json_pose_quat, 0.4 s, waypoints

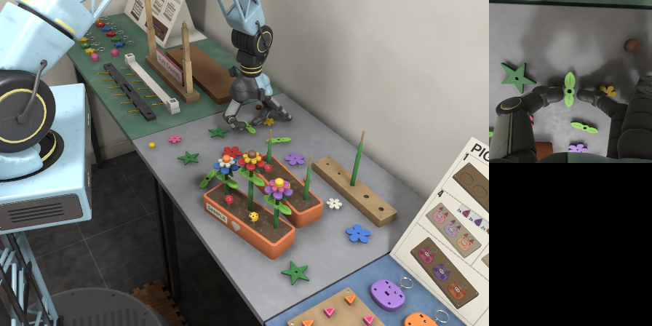R 591 368 11, -1 0 -100, 96 28 0, 20, tips 0 -23 158, 30 121 160, 0 21 160, -30 121 160. Camera 276 -736 794, 21 75 -63, 97 -25 2
{"arm": {"position": [0.591, 0.368, 0.011], "rotation": [0.003, -0.600, -0.800, 0.001], "gripper": 0.020, "thumb": [0.000, -0.023, 0.158], "index": [0.030, 0.121, 0.160], "middle": [0.000, 0.021, 0.160], "ring": [-0.030, 0.121, 0.160]}}

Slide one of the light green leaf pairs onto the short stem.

{"arm": {"position": [0.591, 0.368, 0.008], "rotation": [0.003, -0.596, -0.803, 0.000], "gripper": 0.011, "thumb": [0.000, -0.021, 0.158], "index": [0.030, 0.125, 0.156], "middle": [0.000, 0.016, 0.159], "ring": [-0.030, 0.125, 0.157]}}
